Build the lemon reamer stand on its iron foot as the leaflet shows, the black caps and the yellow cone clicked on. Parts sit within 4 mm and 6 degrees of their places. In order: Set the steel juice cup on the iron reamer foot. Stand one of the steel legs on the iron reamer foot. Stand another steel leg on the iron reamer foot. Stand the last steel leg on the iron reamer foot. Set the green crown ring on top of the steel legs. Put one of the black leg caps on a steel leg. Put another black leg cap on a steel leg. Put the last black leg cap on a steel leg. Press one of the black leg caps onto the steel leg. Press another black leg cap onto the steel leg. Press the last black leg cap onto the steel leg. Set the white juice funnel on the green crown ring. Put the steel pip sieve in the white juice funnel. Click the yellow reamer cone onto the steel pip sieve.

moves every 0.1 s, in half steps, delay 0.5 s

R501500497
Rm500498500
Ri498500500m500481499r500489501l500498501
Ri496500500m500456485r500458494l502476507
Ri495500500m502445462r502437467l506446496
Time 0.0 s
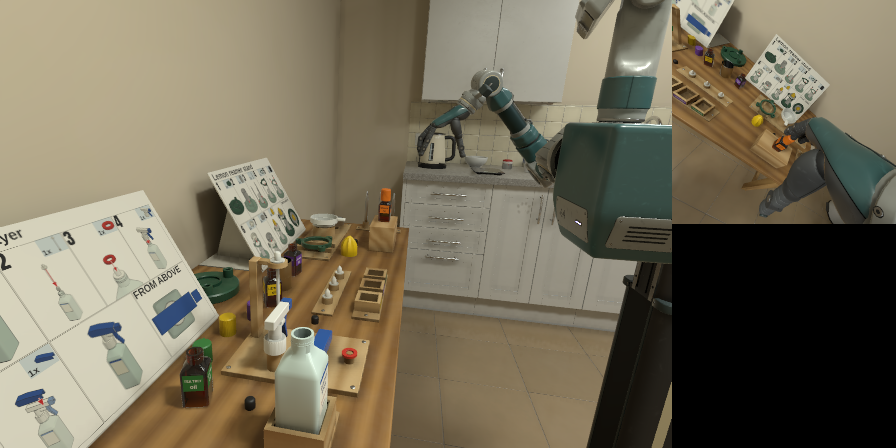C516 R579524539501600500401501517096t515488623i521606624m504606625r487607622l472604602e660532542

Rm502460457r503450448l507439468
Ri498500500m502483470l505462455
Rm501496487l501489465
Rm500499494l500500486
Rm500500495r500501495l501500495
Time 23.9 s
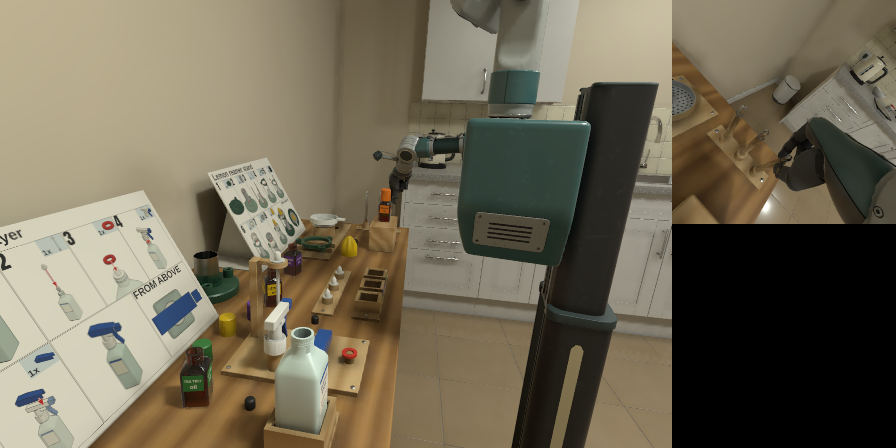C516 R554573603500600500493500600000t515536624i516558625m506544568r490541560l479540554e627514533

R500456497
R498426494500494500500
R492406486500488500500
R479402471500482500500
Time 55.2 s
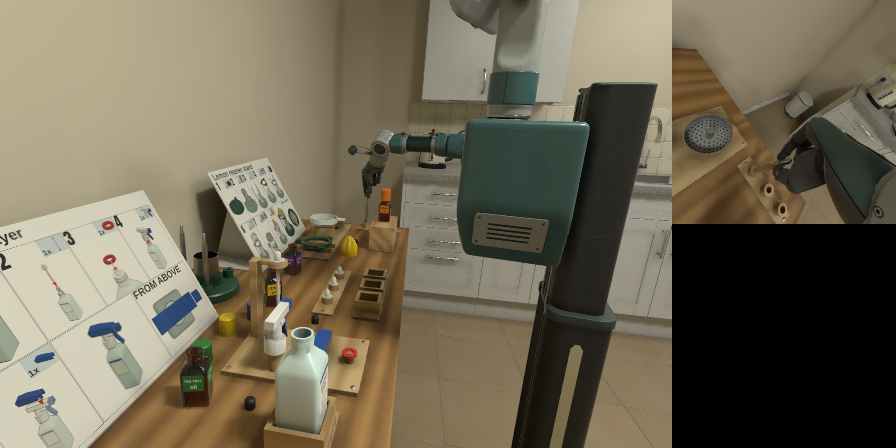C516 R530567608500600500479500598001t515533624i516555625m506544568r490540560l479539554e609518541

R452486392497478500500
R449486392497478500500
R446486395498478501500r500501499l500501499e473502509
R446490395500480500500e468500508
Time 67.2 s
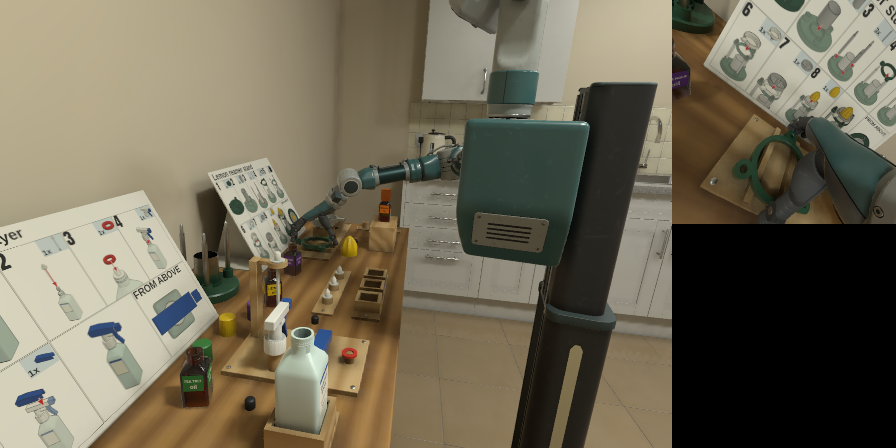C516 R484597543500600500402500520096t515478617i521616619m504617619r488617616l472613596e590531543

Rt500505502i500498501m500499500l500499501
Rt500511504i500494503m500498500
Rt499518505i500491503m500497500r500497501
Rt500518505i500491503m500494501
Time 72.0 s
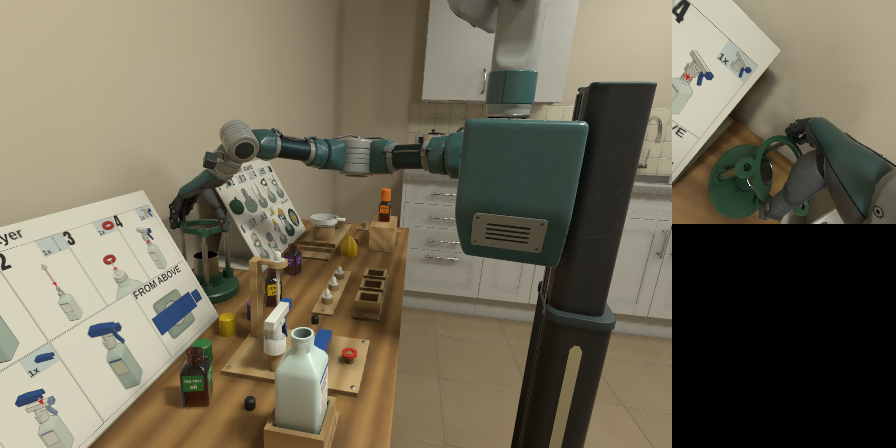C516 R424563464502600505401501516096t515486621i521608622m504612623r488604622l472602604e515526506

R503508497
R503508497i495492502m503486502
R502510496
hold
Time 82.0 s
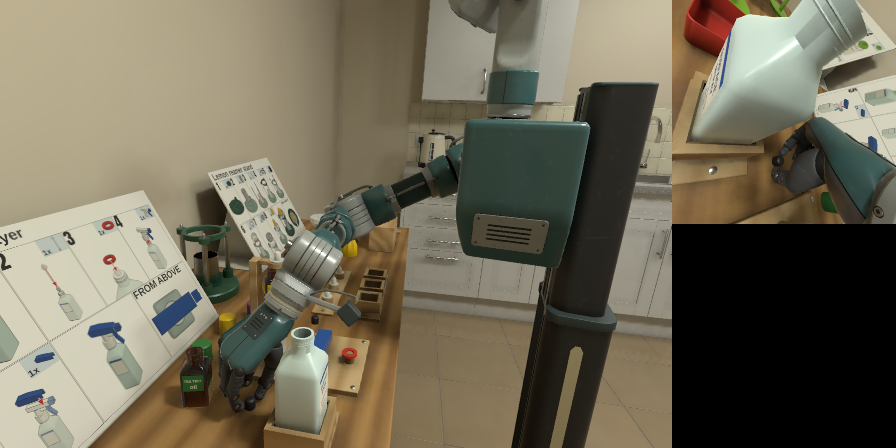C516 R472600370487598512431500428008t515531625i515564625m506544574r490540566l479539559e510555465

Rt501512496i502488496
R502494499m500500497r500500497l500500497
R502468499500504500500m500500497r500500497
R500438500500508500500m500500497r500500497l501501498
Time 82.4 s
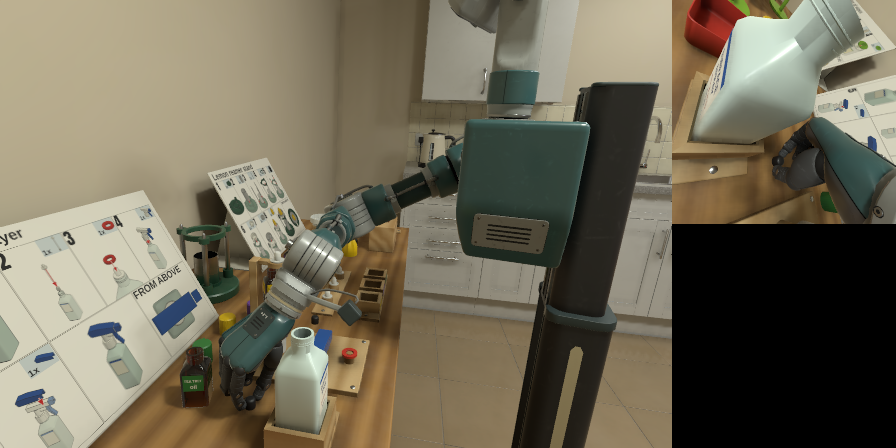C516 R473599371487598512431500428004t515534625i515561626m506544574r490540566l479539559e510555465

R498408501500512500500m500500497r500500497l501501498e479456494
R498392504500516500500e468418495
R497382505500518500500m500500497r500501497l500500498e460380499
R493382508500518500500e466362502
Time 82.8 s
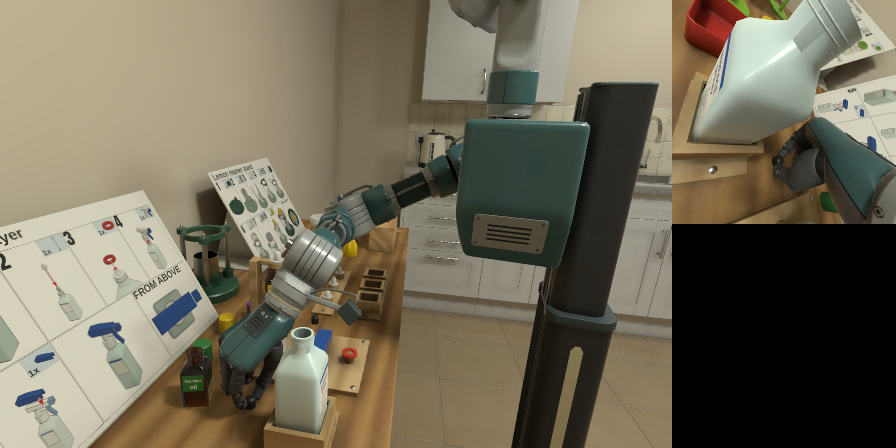C516 R473599370487598512431500428003t515534624i516560625m506544571r490540563l479540557e510555465

R492384512502518499500t502512496m500500497r500501498l500500498e477352503
R490382516499518498500
R488384523500516500500m500500497r500501498l500501498e504354515
R483386529500516500500e517342517
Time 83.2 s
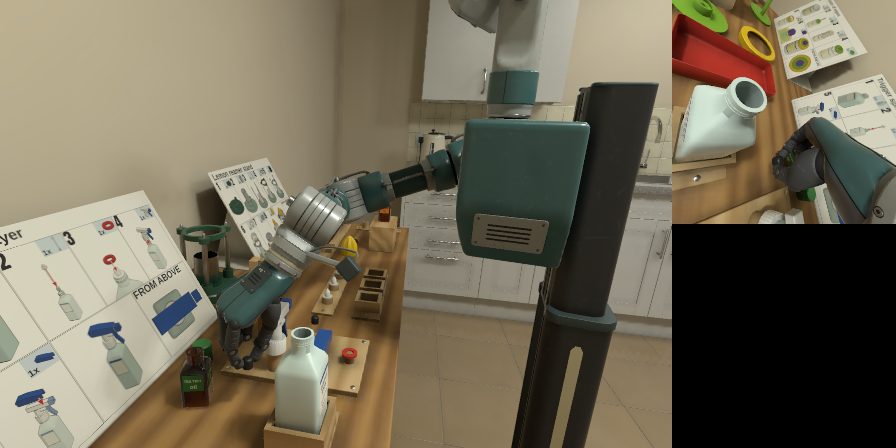C516 R472580371488598513424499435003t515535624i516560625m507544568r490540560l479540554e506546464

R476386537500518500500e531342519
R474394544499518498500m500501499r499502499e536376520
R466402556500518500500e537404527
R462412564500518500500e537424530
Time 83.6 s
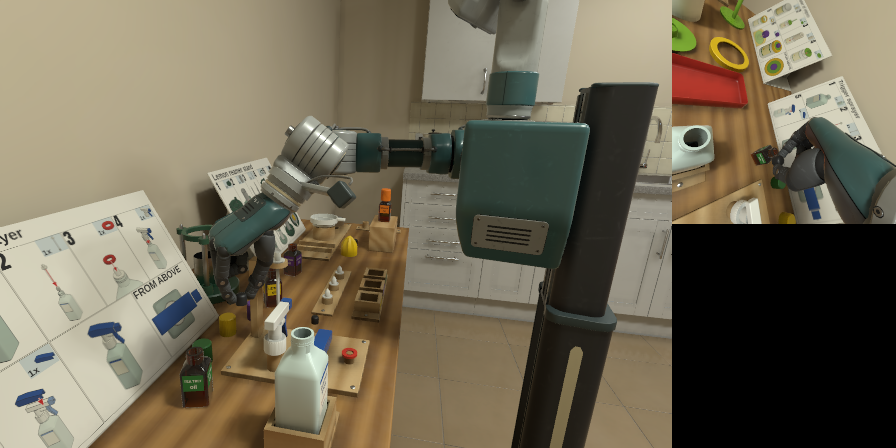C516 R470556374490599514417500444002t515535624i516560625m507544565r490541557l479541552e501519464

R455428575500518500500e530450537
R448440585500518500500e522472544
R446458592500516500500e509504547
R441470596502516499500
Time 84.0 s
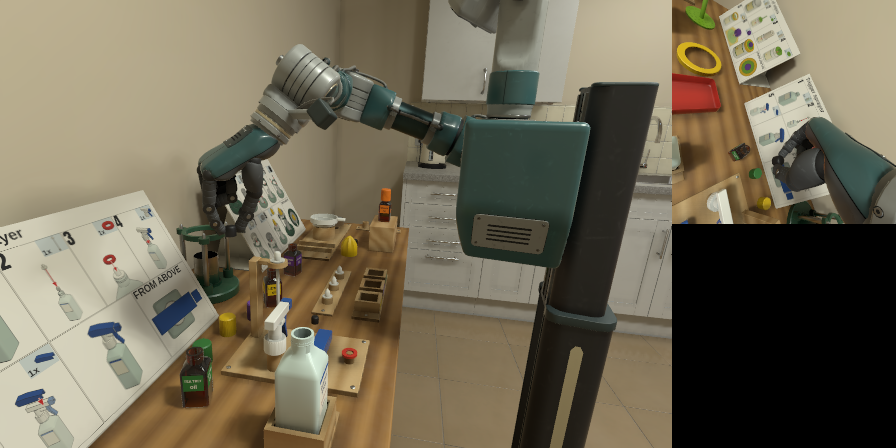C516 R465535382492599515411500455003t515535624i516560625m507545562r490543556l478541551e506489468

R441482596503516500500
R440488597501518502500
R443494598501518502500
R441498599500518500500
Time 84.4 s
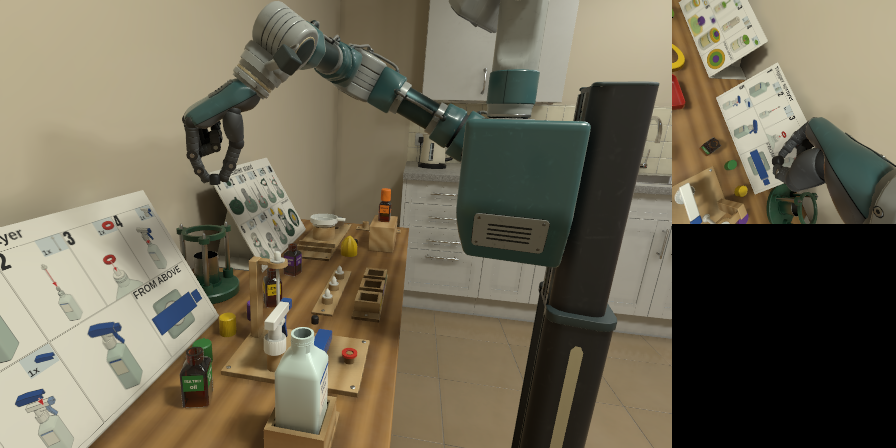C516 R455521398494599516406500467003t515535624i516560625m507545562r490543556l478541551e512477475

R441504599500518500500e503514526
R440510597501518502500
R441514596501518502500
R442522593501516502500
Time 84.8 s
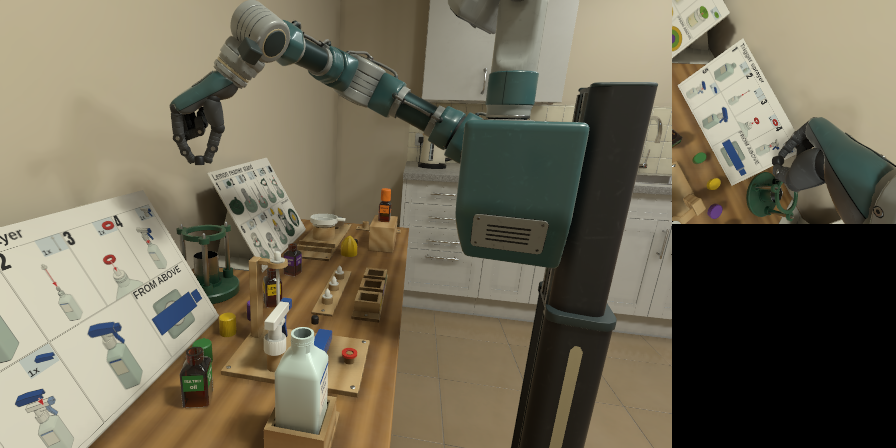C516 R443517418496599517402500478003t515535624i516560625m507545562r490543556l478541551e514480484

R443534592501516502500
R448548588501518502500
R455564578501518502500e489534506
R460578565501518502500
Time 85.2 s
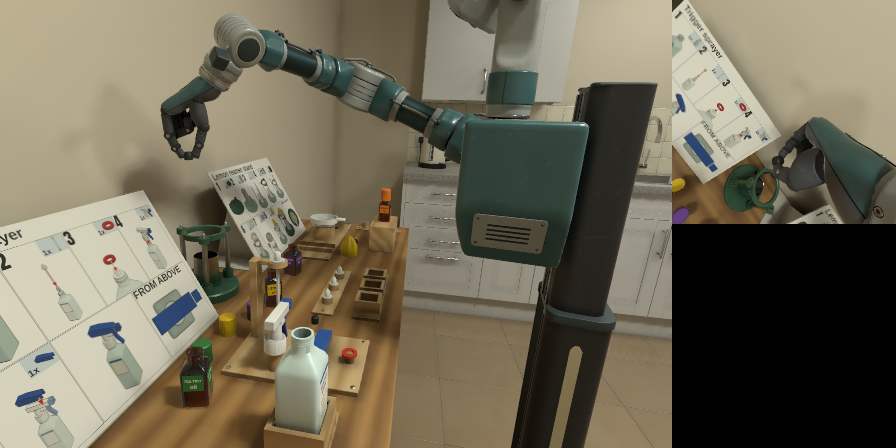C516 R430518438499599517400500490003t515535624i516560625m507545562r490543556l478541551e514483490

R469594548500518500500
R478602533500516500500
R487598518501514502500
R496582508501512502500e489538496
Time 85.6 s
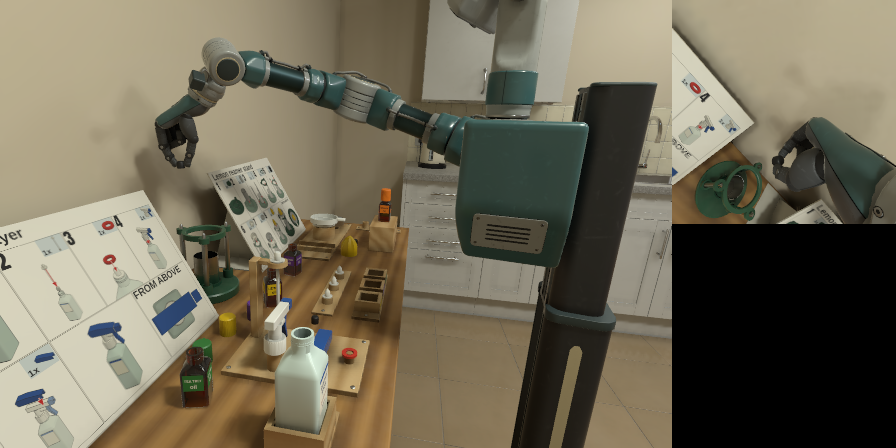C516 R418526457501599517400500503003t515535624i516560625m507545562r490543556l478541551e513489493

R500558500e492524493
R502536496500504500500
R503516497
hold
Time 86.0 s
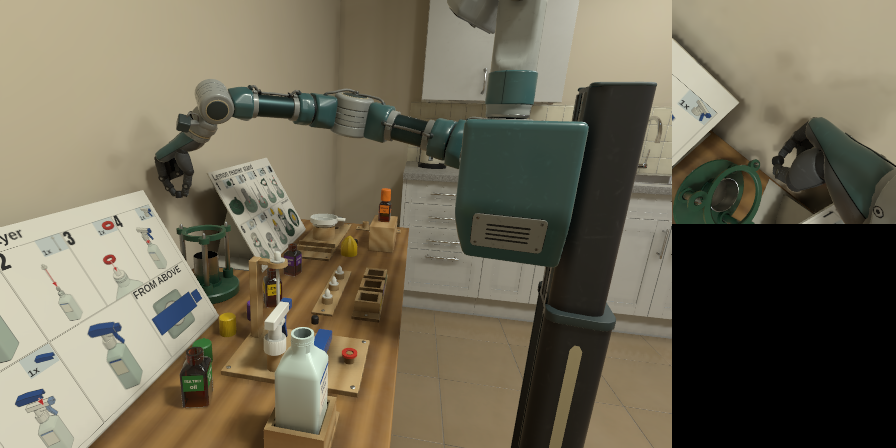C516 R412545467503599516401501514003t515535624i516560625m507545562r490543556l478541551e510499494

hold
hold
hold
hold
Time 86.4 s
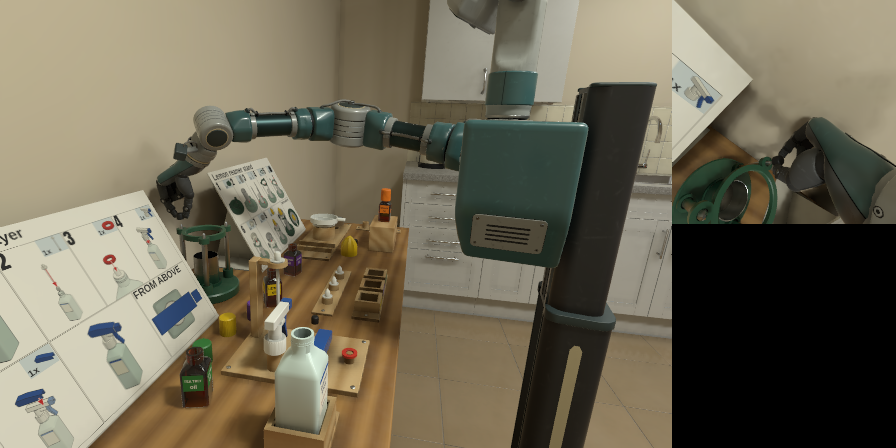C516 R412556468504599516402500519003t515535624i516560625m507545562r490543556l478541551e509504493

hold
R501498494
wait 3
R503500497
R503504497501500502500
R503508497
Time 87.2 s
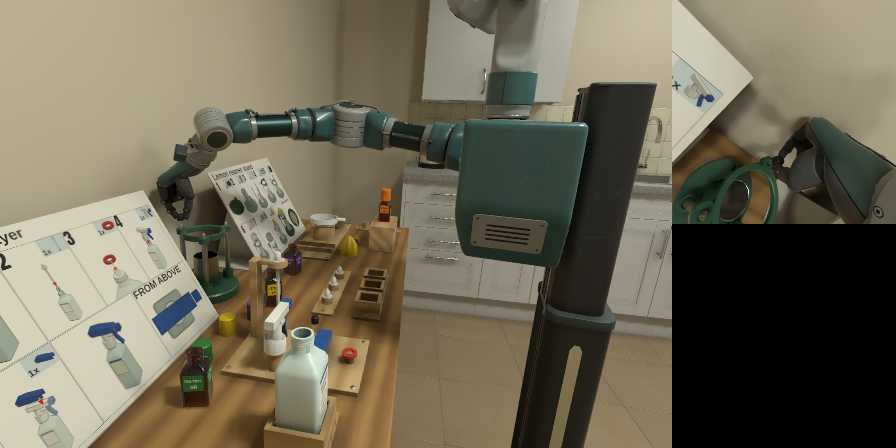C516 R412556467504599516402500519003t515535624i516560625m507545562r490543556l478541551e509504493

R502512499
R502510499498500501500
R502510499
R503508497
R502510496
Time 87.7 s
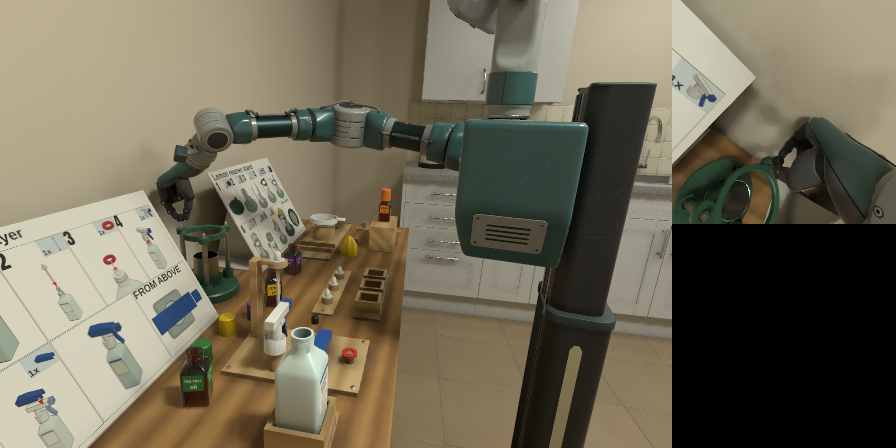C516 R412557467503599517402500519003t515535624i516560625m507545562r490543556l478541551e509505493

R502510496
R502510496
R503510497
hold
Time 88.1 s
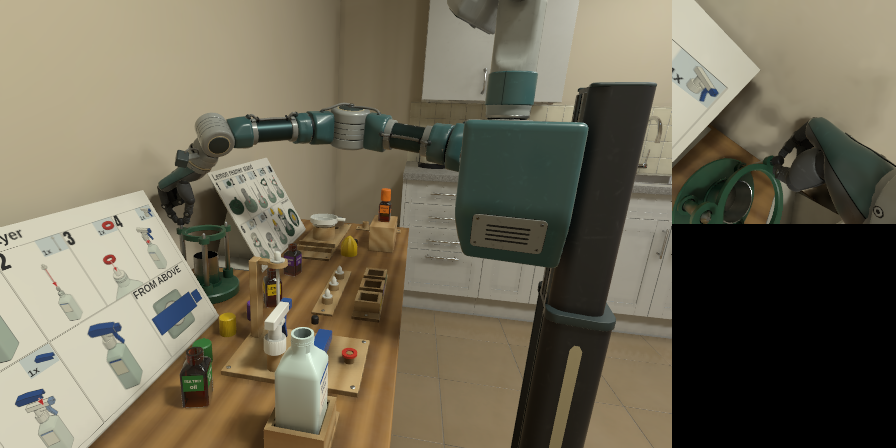C516 R412559468503599516402500519003t515535624i516560625m507545562r490543556l478541551e509506494

R500498497
R500498497
hold
hold
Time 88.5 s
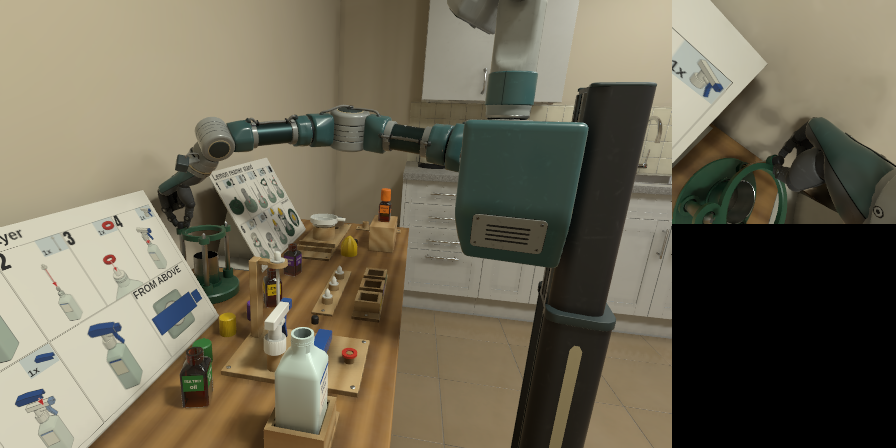C516 R412561467503599516402499519003t515535624i516560625m507545562r490543556l478541551e509507494

hold
hold
Rt501509497i501490497
R503498497t501504499i501496499
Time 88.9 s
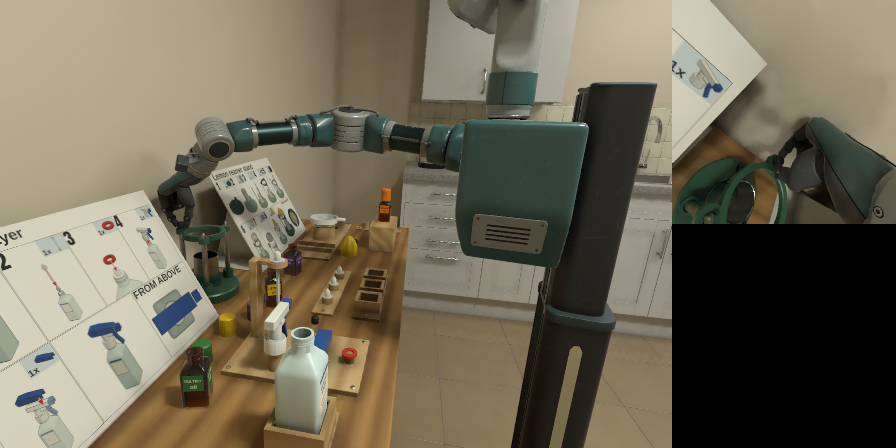C516 R412561467503599516402500519003t515535624i516560625m507545562r490543556l478541551e509507494

R503496497t500499500i500501500
Ri500501500
Rt500499500i500502500
Rt500498500i500502500
Rt500495500i500504500m500500501
Rt500492500i499506500m500500502r500499502l501498503
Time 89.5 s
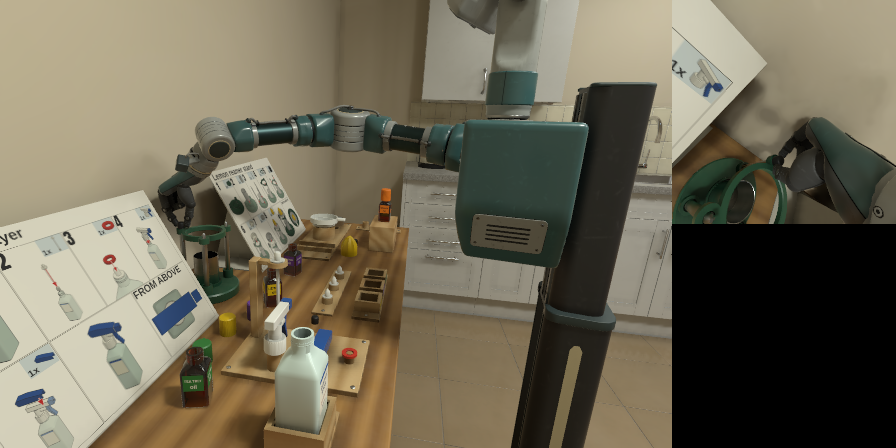C516 R412561467503599516402500519004t515534624i516561625m507545562r490543556l478541551e509507494

Ri499504500m500498507r500498506l501498505
Rm500499508r500498504l500499504
R500496497m500499507r500499506l500500502
R503474497m499500505r500499505l500500502
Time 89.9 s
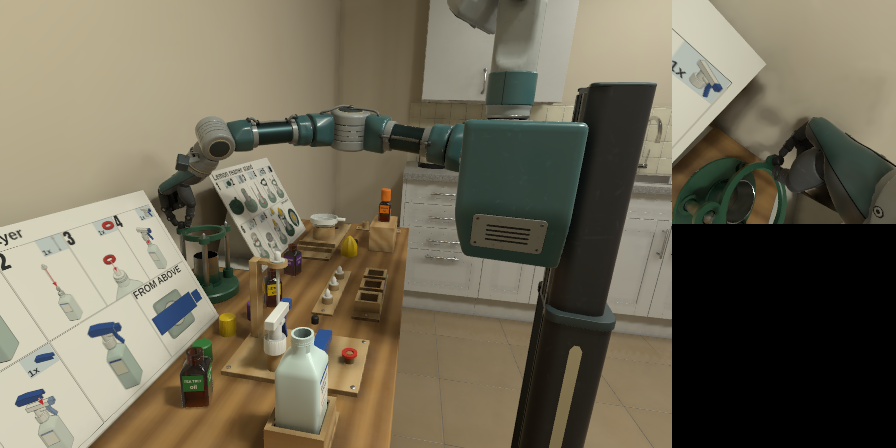C516 R412561467503599516402500519007t515532624i516564626m507545562r490543556l478541551e509507494

R510448502500504500500m499500502
R539444517498510501500m500500502r500500502l500500502
R574458535498518501500r500500501
R597478550498522501500r500500501l501500502e558470582
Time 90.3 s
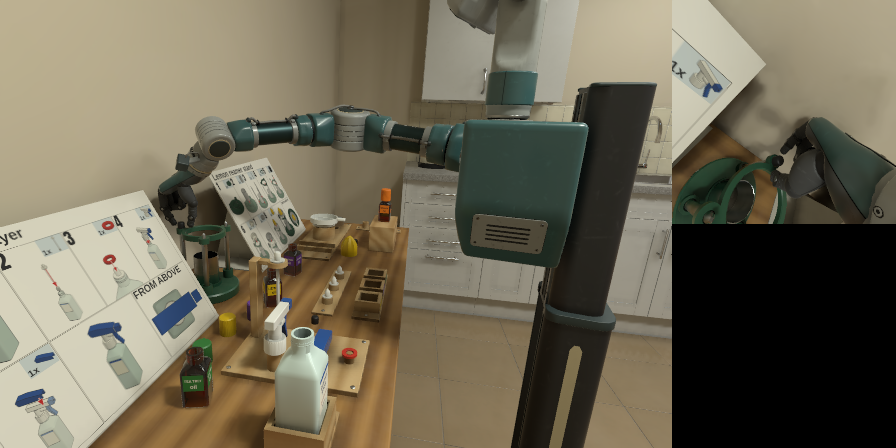C516 R412561467503599516402500519016t515525624i515569626m507544570r490541560l478540555e509507494

R604490555498522501500e564478582
R604500555496522501500e568484578
R602502556496522501500
R600504558497522500500
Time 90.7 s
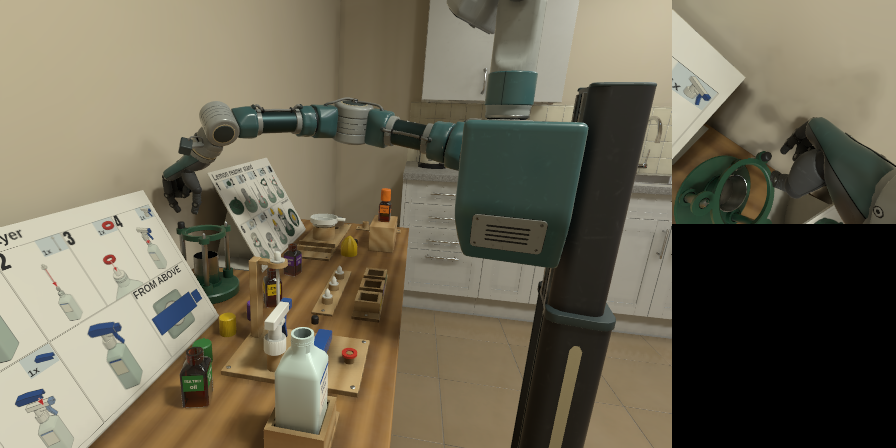C516 R417553470503599515403499524016t515525624i515569626m506543573r490540565l478540558e511503497

R599504562497522500500
R597506563497524500500
R597508566498524501500e582504554
R595512567498522501500e587506551
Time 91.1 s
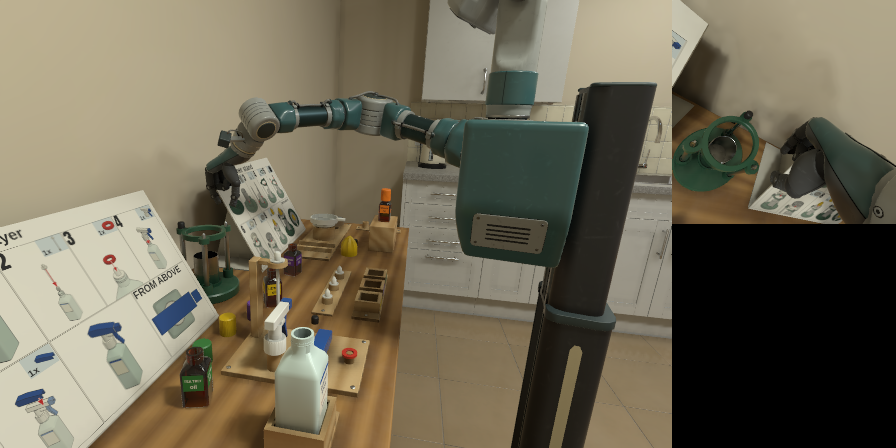C516 R437550481503599513408497539016t515525624i515569626m507543574r490540566l479539559e524498514

R592512570497522500500e589512547
R589514572497522500500e589520541
R587516573498522501500e597522537
R587520576498522501500e599524531
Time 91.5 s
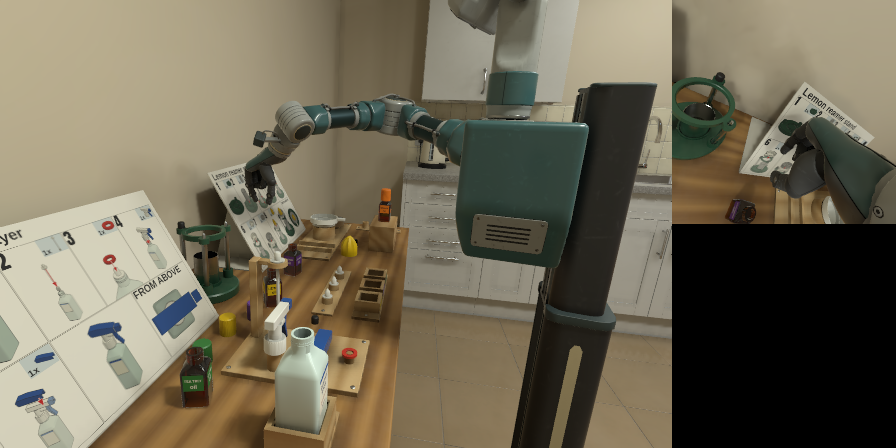C516 R456551495503599511415497553016t515525624i515569626m507543574r490540566l479539559e540498528

R583520577498522501500
R578520581497522500500
R576522582497522500500
R573526585497522503500
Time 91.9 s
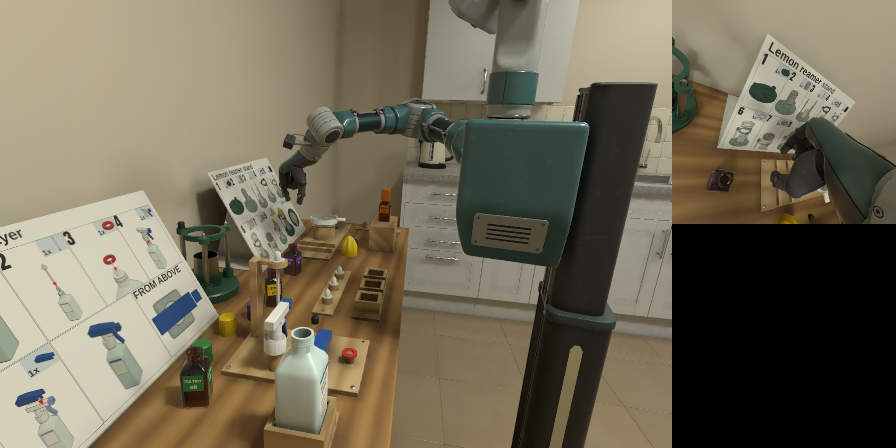C516 R475554510503600508424497565016t515525624i515569626m507543574r490540566l479539559e558500537

R571528584497522503500
R567530587498522501500
R565534587498522501500
R562544583500522503500
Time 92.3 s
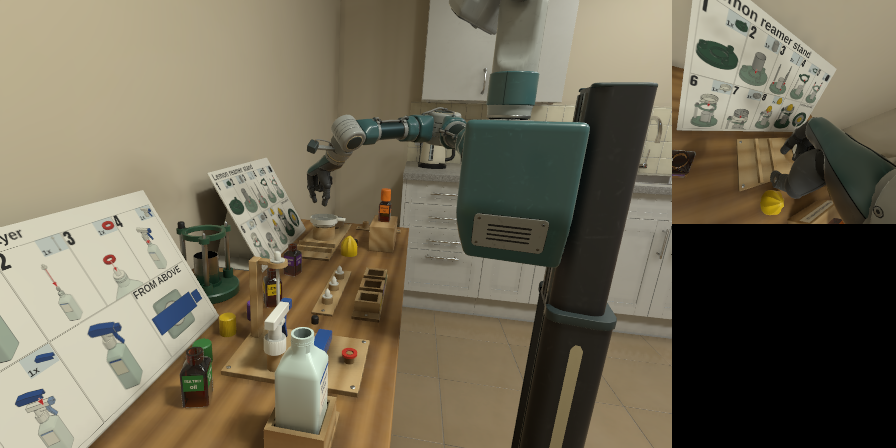C516 R491558526503600506435498576016t515525624i515569626m507543574r490540566l479539559e578506543

R558556579500522503500
R550572568498522501500
R541584557498522501500
R529586536498520501500
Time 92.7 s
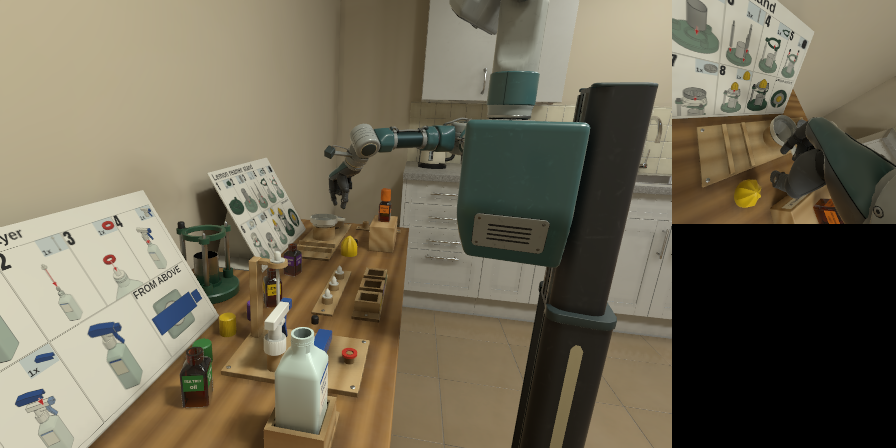C516 R505565544502600503448498585016t515525624i515569626m507543574r490540566l479539559e597513543

R518580519500518503500
R507558505500512503500
R503536500
R500516497500502500500
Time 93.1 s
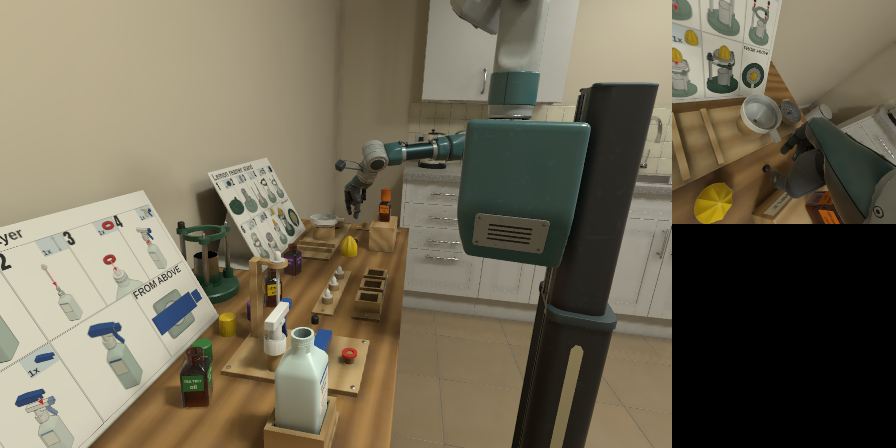C516 R516577560501600501462499592016t515525624i515569626m507543574r490540566l479539559e608517541

hold
hold
hold
hold
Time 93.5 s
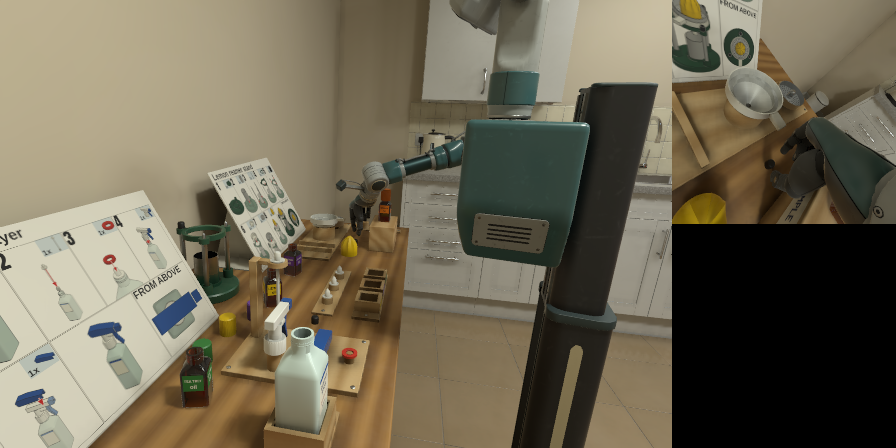C516 R519592564500600500472500596016t515525624i515569626m507543574r490540566l479539559e607518541

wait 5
R500504500
R500508500
R500512500
R502510499
R502510499
R502510499
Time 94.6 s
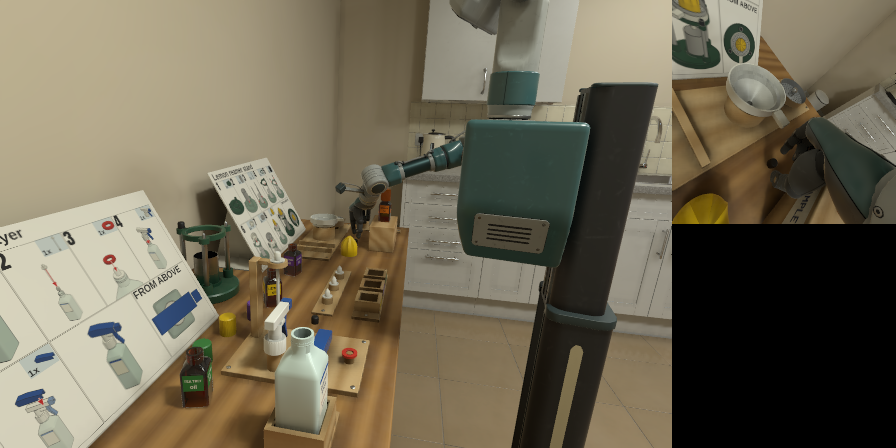C516 R519594564500600500472500596016t515525624i515569626m507543574r490540566l479539559e606518542

R499510498e493496503
R500510497e493496503
R500508497e495498504
R502510499e496500501
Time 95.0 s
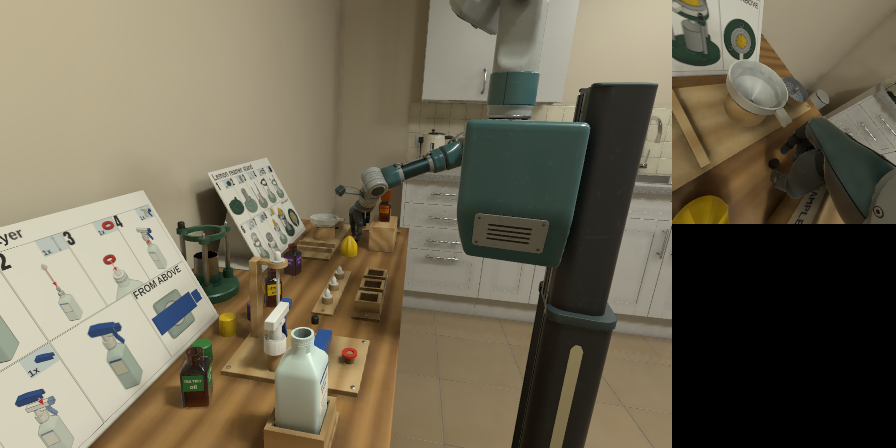C516 R518596565500600500472500596016t515525624i515569626m507543574r490540566l479539559e605519542

R502510499
R500510497
R502510496
R500498497
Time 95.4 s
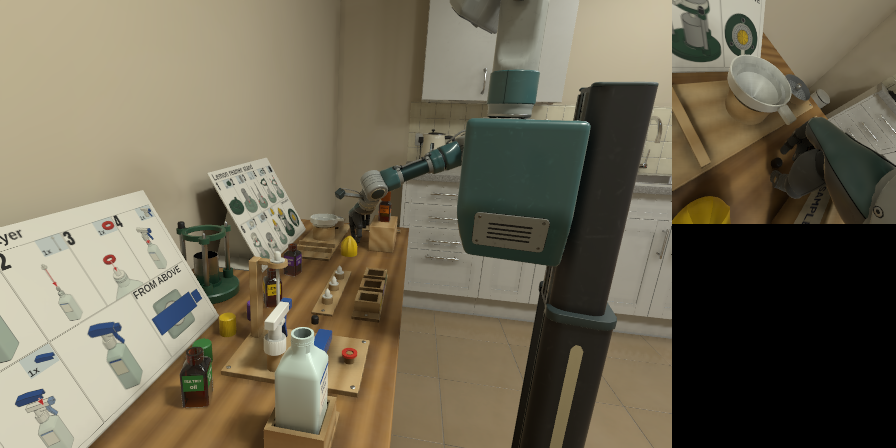C516 R518598565500600500472500596016t515525624i515569626m507543574r490540566l479539559e603518542

hold
R502498499
hold
hold
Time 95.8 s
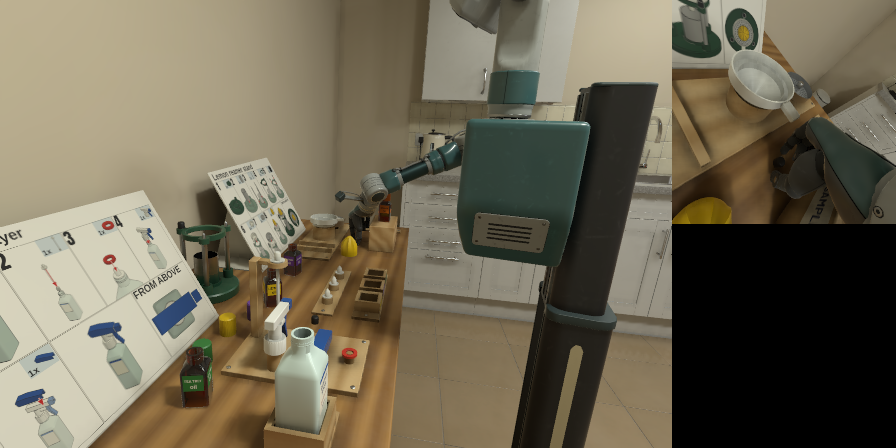C516 R518600565500600500472500596016t515525624i515568625m507543574r490540566l479539559e603518542

hold
R502498496t500504500i500495500
R502496496t500505500i500494500
Rt500505500i501494500
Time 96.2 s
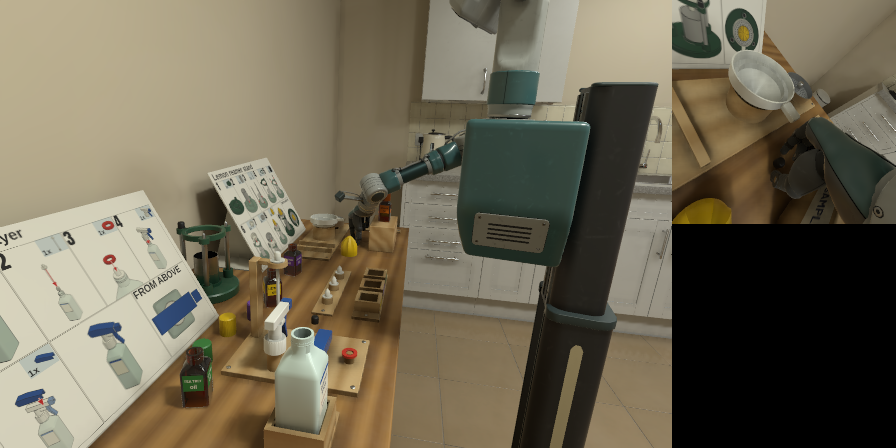C516 R518600565500600500472500596016t515525624i515568625m507543574r490540566l479539559e603518542

Rt500504500i501494500
Rt500504500i501494500
Rt500504500i501494500
Rt500501500i500498500
Rt500505499i500494498r500500499
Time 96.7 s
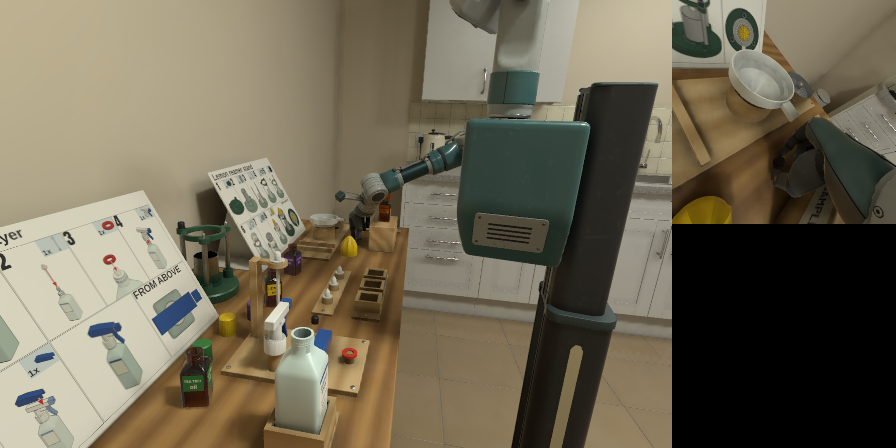C516 R518600565500600500472500596011t515528624i515565626m507543574r490540566l479539559e603518542

Rt501509497i501490496m500500497r500500497l500500498
Rt501512496i502488495
R500494497i502490496m500500497r500500497l501500497
R499470496500498500500t501513496i502489496m500500497r500500497
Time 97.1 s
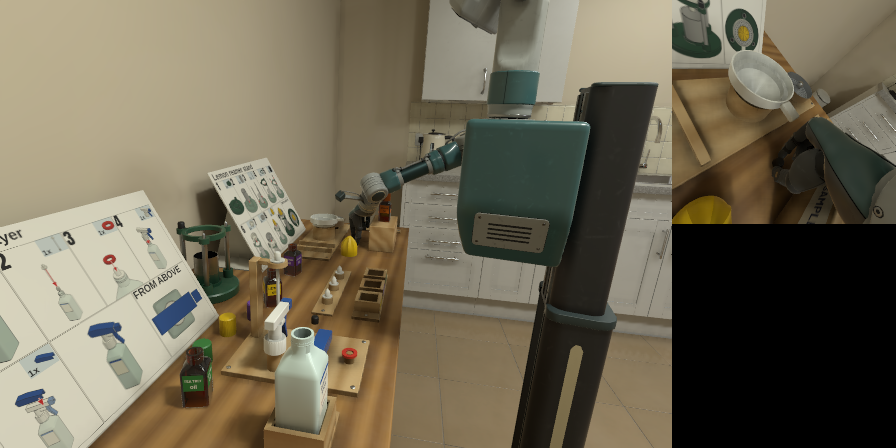C516 R518600565500600500472500596005t515531625i516559626m507543574r490540566l479539559e603518542

R498440494501494502500m500500497l501501498
R494412487501488502500m500500497r500500497l500500498
R490396475500484500500
R483394463500484500500m500500497r500501497l500500498
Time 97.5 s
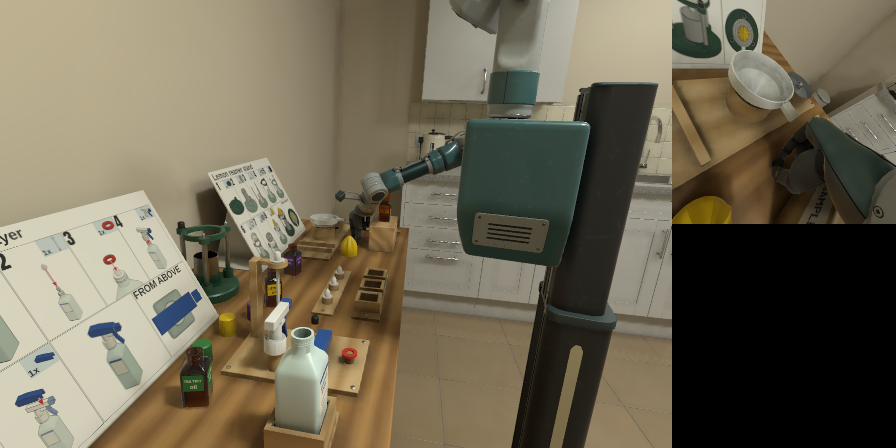C516 R518600565500600500472500596004t515532624i516558625m507544572r490540564l479540558e603518542

R475398453500484500500
R469406443500484500500
R466410435499484498500t502512497m500501497r500501498l500501498
R465416428499484498500
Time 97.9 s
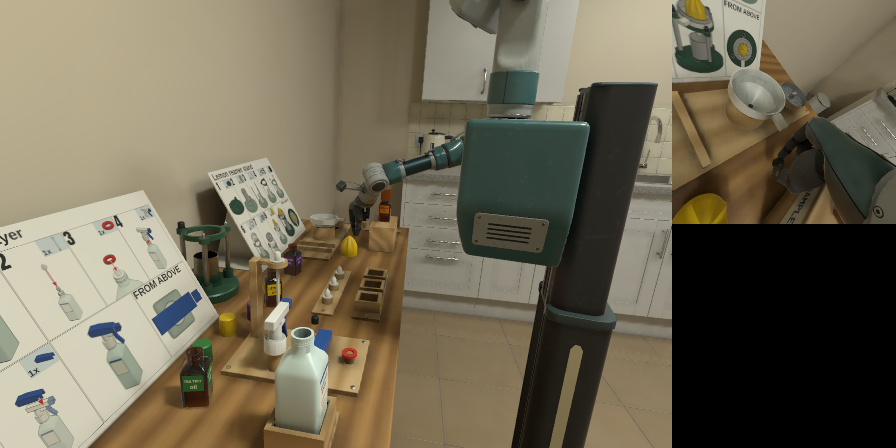C516 R518589564499600500468499595003t515532624i516558625m507544568r490540561l479540555e607518541

R463420425500484500500
R461422423500484500500r499501499l500501499e451470506
R459422423500484500500e445462505
R456424423500484500500e441458504
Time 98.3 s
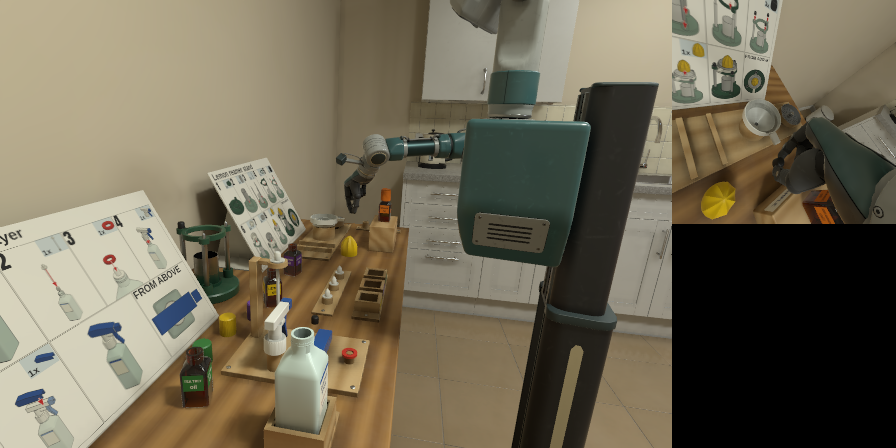C516 R513569555499600500458499591003t515533624i516558625m507544565r490541558l479540553e608516541

R454426424500484500500e439458501
R453424425499484498500
R453424425499484498500
R451426426498484501500
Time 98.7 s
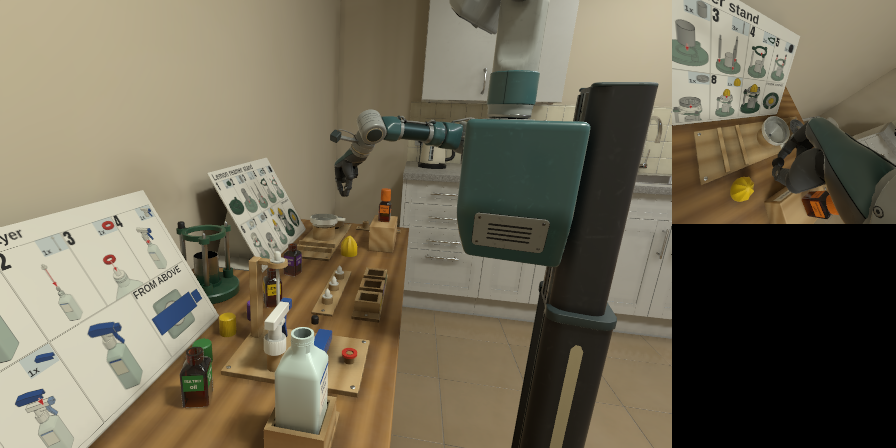C516 R506552541500600500448500585004t515532624i516558625m507545563r490542556l478541551e600512543

R447426427498484501500
R444426430500484500500
R441428430500484500500e431448471
R438432432500484500500e432450467
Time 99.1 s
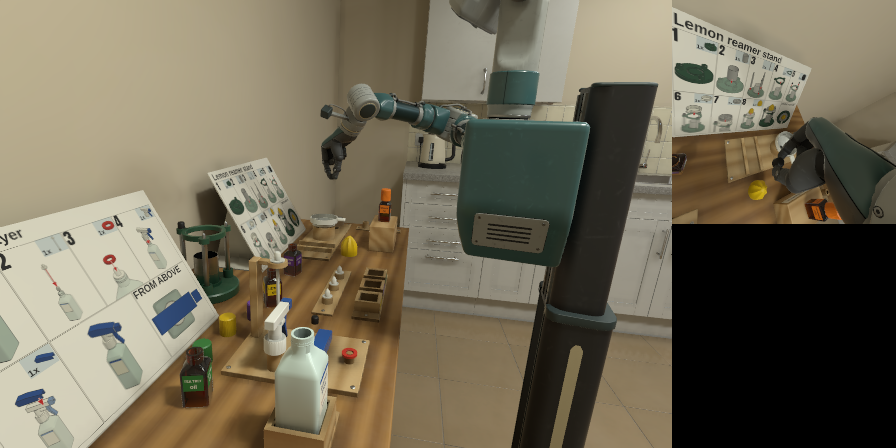C516 R497537526500600501438500579004t515532624i516558625m507545563r490542556l478542551e586502543

R435432435501484502500e431454463
R427438438501484502500e431460458
R422442442500484503500
R416450444498484501500
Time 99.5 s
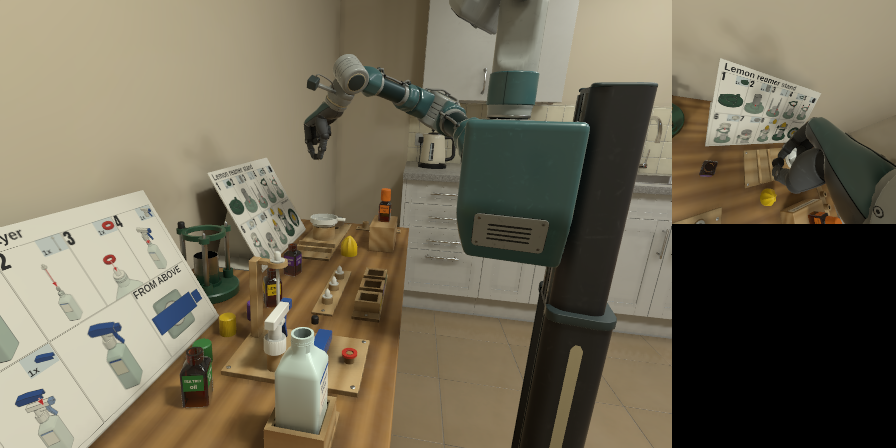C516 R486522511500600500430500571004t515532624i516558625m507545563r490542556l478542551e571493539

R411462443500484500500
R408486443501484502500
R410512442500484503500
R421546450500484503500e443518464
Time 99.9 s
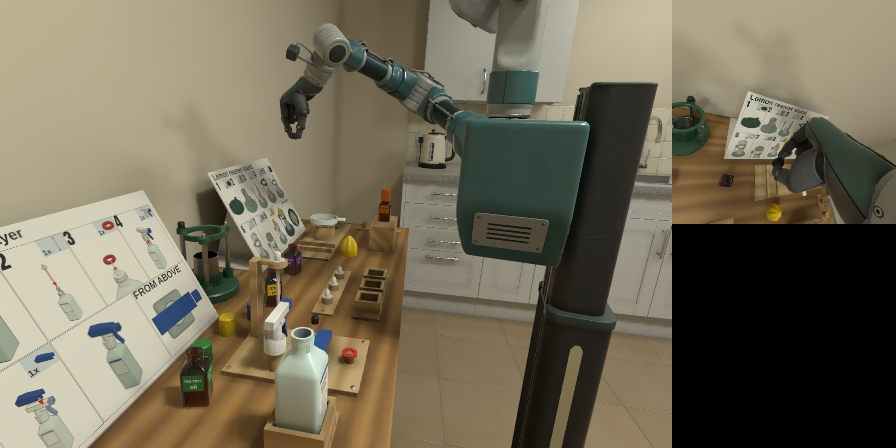C516 R472509498501600501422500563004t515532624i516558625m507545563r490542556l478542551e556483531

R436574459501484502500e454530478
R453594471501484502500e468544495
R466604476500484503500e477550506
R476612483498484501500
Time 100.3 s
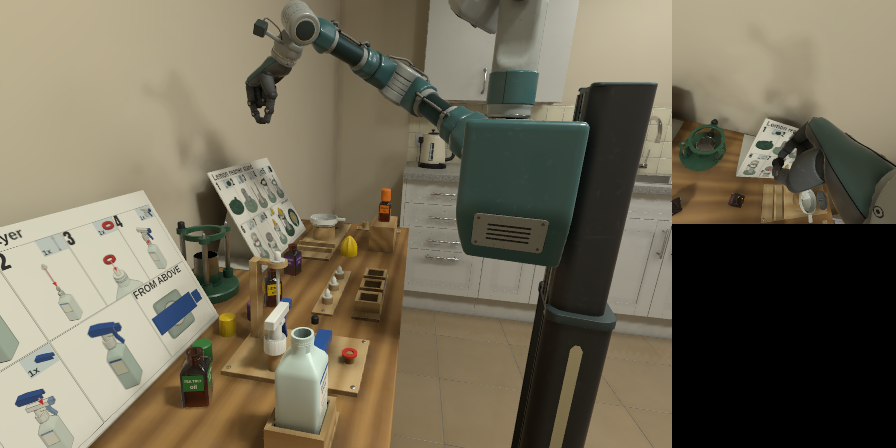C516 R454501487501600500416501554004t515532624i516558625m507545563r490542556l478542551e540478519

R484612487500484500500
R491614489501484502500
R494610492501484502500e494554515
R498598494498486501500e498548514
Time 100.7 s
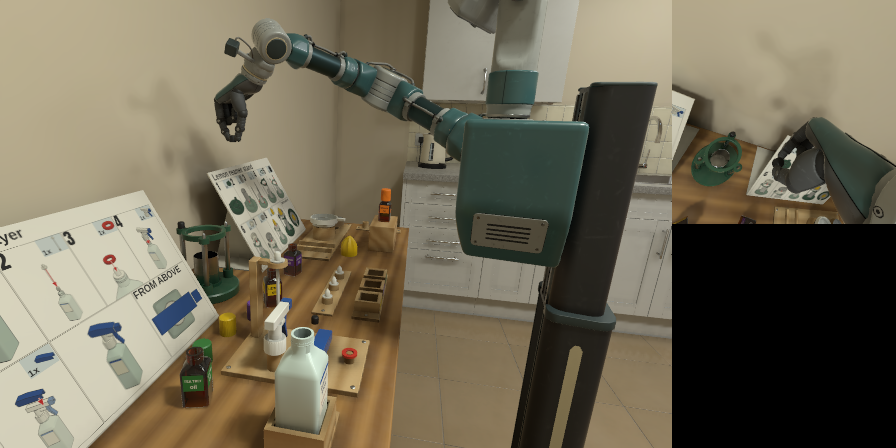C516 R440514478501600500410501544004t515532624i516558625m507545563r490542556l478542551e530483514

R500580497498490501500e498540510
R503556497500494500500
R502534499
R502516496
